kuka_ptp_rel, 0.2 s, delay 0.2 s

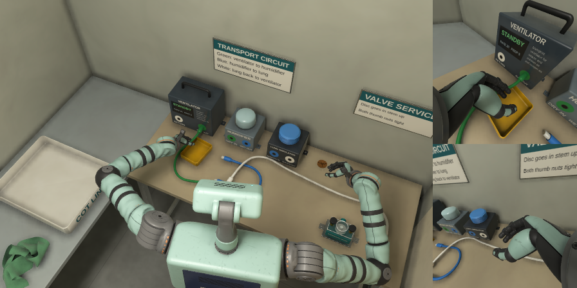R joints 14 56 15 117 100 -89 90, 460 -321 251, 15 74 -66, 93 -34 -17, 23, tips 13 22 104, 20 57 106, 5 57 105. L joints 59 68 -69 92 62 -41 138, 606 273 114, 37 -69 -62, -65 -67 36, 23, tips 13 -22 104, 20 -57 105, 5 -57 105. Torso joints 304. Base. Camera -456 -94 1569, 59 14 -80, 19 -98 -3

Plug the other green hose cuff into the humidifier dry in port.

L: PTP_REL {A1 -2.27, A2 2.57, A3 0.37, A4 4.19, A5 -4.56, A6 4.98, A7 -5.01}
L: GRIP(23.6)
